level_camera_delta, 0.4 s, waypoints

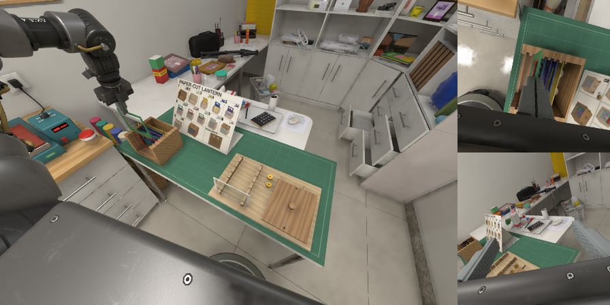R 530 261 131, -27 7 96, 96 15 26, 110. L -443 374 552, -21 97 12, 48 0 87, 1. Base. Head 18 49. Camera 644, 0 76 65, 100 0 0

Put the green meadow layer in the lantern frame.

R500500500 L505571496505500506499 B500500500 E500500
